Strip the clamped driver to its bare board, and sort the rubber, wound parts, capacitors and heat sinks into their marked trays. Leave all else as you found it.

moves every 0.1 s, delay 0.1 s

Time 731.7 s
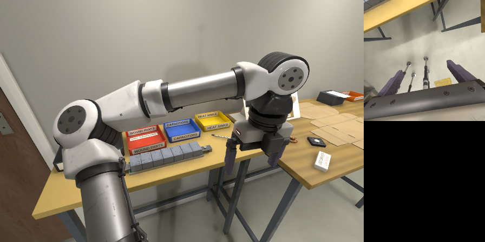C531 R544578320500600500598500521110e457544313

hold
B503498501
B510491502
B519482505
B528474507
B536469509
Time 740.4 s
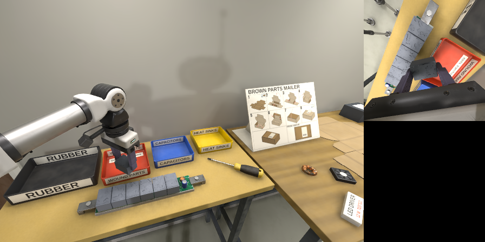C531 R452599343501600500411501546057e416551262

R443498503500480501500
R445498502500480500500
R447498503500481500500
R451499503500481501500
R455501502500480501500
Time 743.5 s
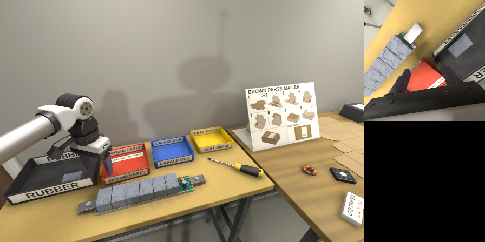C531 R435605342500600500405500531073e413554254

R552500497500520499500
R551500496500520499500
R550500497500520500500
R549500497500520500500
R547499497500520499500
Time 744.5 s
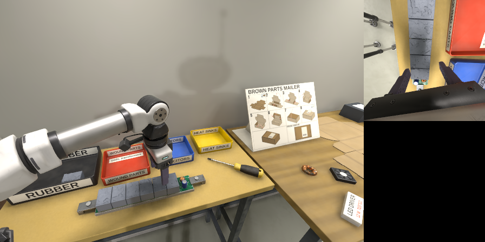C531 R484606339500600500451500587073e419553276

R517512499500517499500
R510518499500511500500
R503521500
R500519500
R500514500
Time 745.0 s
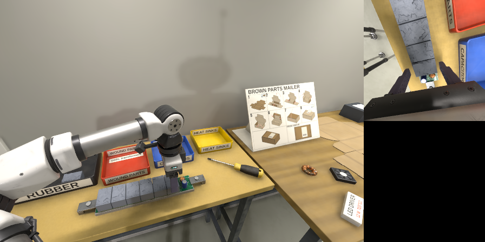C531 R492614338500600500473500596073e421558283

R500508500
hold
hold
R500500500500500500474
hold
hold
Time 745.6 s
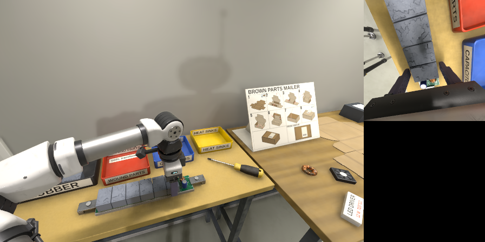C531 R492618338500600500473500596073e420560283

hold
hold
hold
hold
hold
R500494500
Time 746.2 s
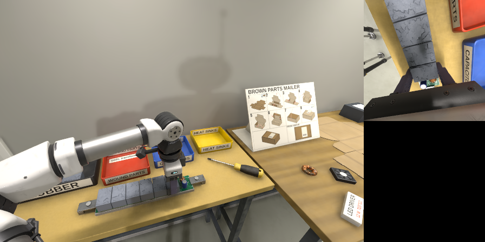C531 R492618338500600500473500596057e420560283

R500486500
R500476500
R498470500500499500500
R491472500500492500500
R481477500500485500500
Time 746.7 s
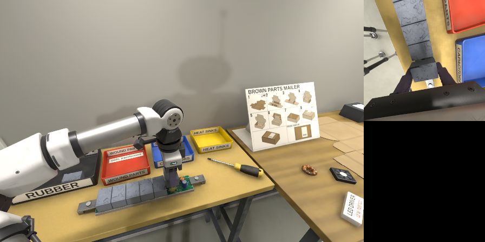C531 R491607338500600500472500596058e421556282

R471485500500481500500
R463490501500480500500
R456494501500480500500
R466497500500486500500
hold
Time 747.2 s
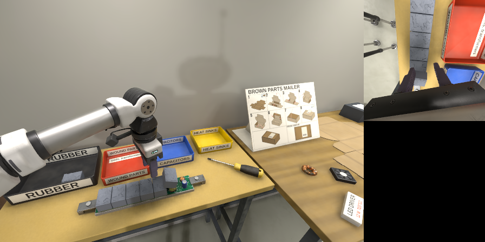C531 R473601338500600500441500581047e417552270

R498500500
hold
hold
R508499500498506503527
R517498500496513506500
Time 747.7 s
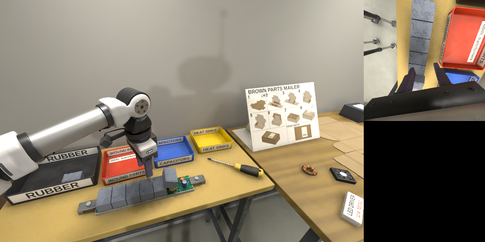C531 R472600338500600500440500580047e417552267

R526497500495516508500
R530497500496516508500
R532500500496516508500
R532503501495516508500
R526505501495515508500
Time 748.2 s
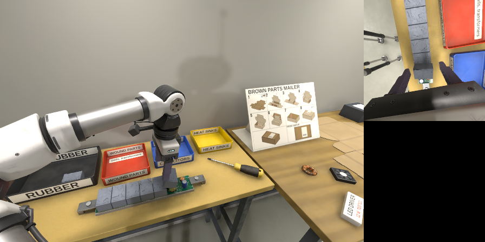C531 R487600338484599494465500594074e425547282

R518508501496514508500
R506513499498509505500
R498518499
R495519499
R496518499
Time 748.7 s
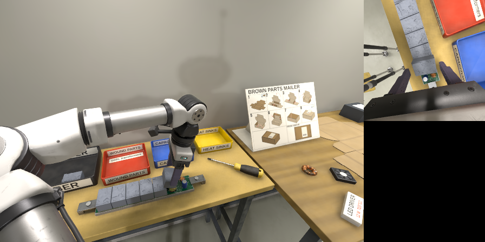C531 R492606338474596492481503598074e432546292

R497514499
R497511499
R498506499
hold
hold
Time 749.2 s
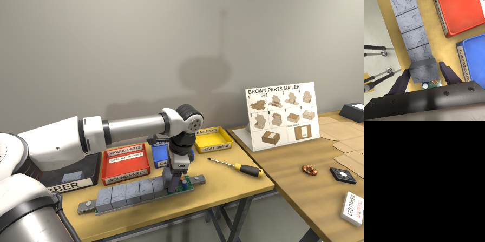C531 R490612338474596493481502598074e430549292

R500500500500500500473
hold
hold
hold
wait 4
R500494500
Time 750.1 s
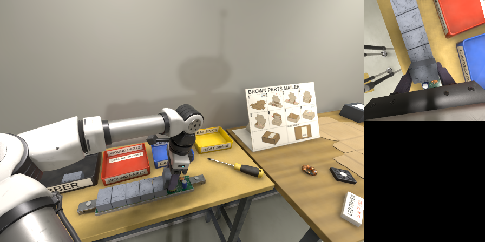C531 R490612338474596493481502598057e430549292

R500488500
R500484500
R499484500
R493487500501494500500
R485490500502488499500
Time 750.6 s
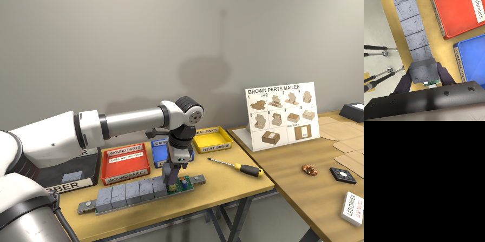C531 R490606338475596493480502598057e431546291

R477494500502483498500
R471496500503481498500
R465498500503480499500
R459499500503480499500
R454500500503481499500
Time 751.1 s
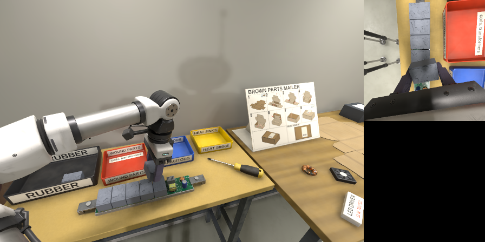C531 R475603338480597490449499586057e425545280

R451501500503481499500
R448500501503480499500
R445500501503480499500
R443499500503481499500
R443498500504481499500
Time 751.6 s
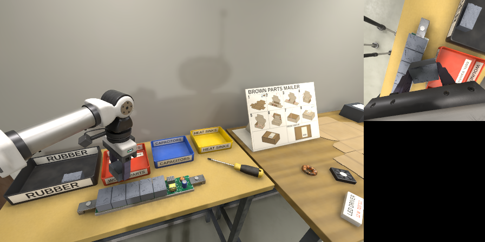C531 R448603338487599489422496562057e418548264

R443497501504480499500
R443497501503480499500
R444497501503481499500
R445497501503481499500
R447497501503480499500
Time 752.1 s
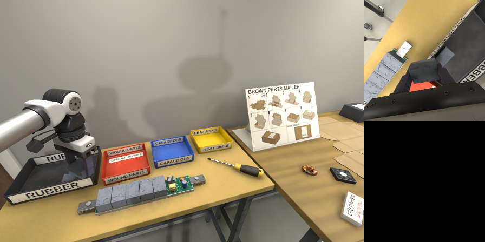C531 R418602338493599492405496530057e414551253

R449497501503480499500
R453499501503481500500
R457501501503481500500
R462504501504480499500
R467509501504481499500
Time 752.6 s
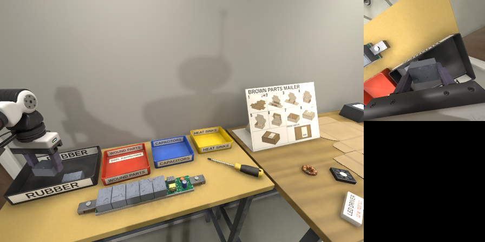C531 R393601339498600495400497494057e413554253

R475515501503482499500
R482522501502485499500
R490531498502491500500
R496537495
R499533494
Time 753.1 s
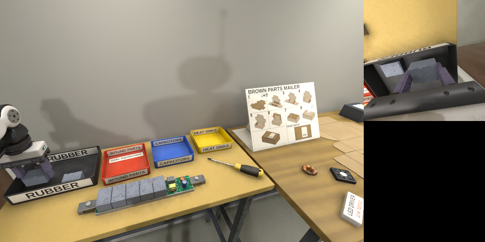C531 R382613338500600500405500469057e411560253

R500524496500500500510
R500512498
R500504499
hold
hold
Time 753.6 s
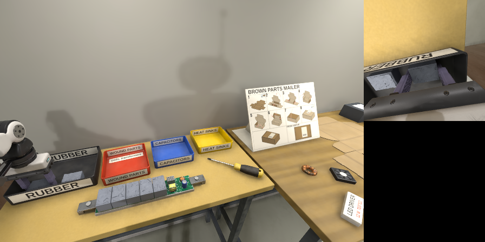C531 R382622337500600500405500469060e410565250

hold
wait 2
R500483500
R501468500500502500506
R507465500500508500500
R515474500500514500500
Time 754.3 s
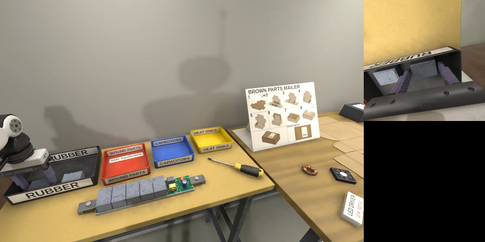C531 R382615337500600500405500470067e411562251

R524482500500518500500
R531486500500520500500
R538491500500520500500
R543495500500520499500
R547498499499520499500
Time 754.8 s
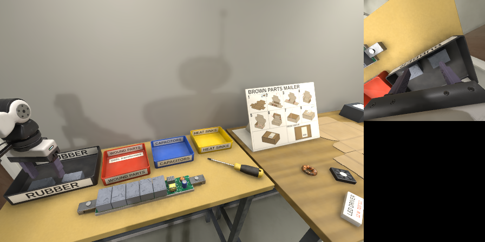C531 R396606337499600500400499501073e412557248

R550499499499520500500
R554500499500520500500
R557501499500520499500
R558501499500520499500
R558501500500520499500
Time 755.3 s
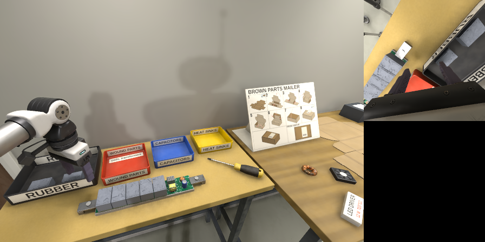C531 R423605336499600500407500538073e412555247

R557500499500520499500
R557500499500520499500
R555500499500520500500
R553500499500520500500
R549500499500520499500
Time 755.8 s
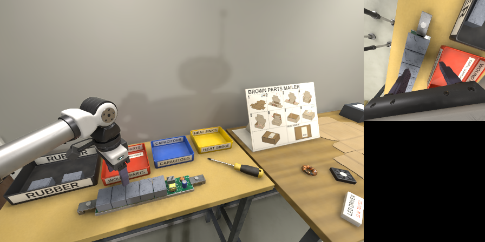C531 R453605336500600500428500569073e413554255

R545502500500519499500
R540504500500519499500
R535505500500520500500
R527508500500520500500
R520512499500518500500
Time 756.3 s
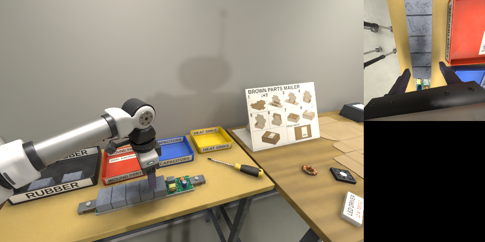C531 R476607336500600500457500590073e416555268

R510518499500511499500
R503522500
R500520500500500500500
R500514500
R500507500
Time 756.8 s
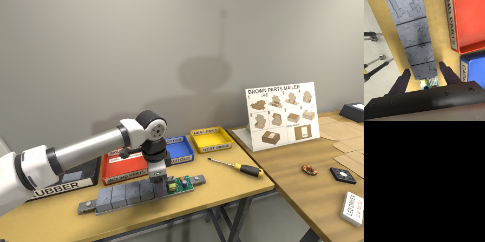C531 R482616335500600500473500596073e416560273

hold
hold
R500500500500500500474
hold
hold
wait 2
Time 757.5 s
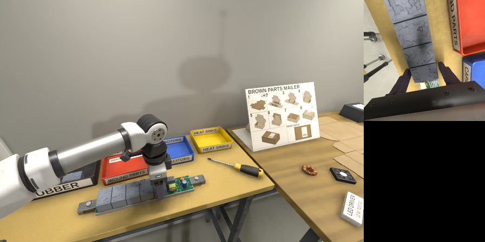C531 R482618335500600500473500596062e416560273

hold
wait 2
R500494500
R500487500
R500476500
R497469501
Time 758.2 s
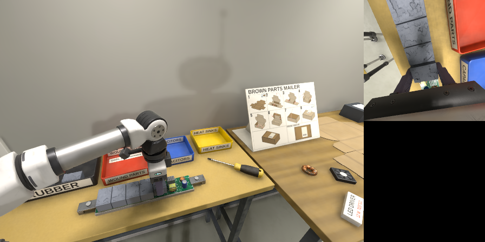C531 R482614335500600500473500596057e416559273

R484468503
R468473504
R454481506
R447489508
R443495509500499500500
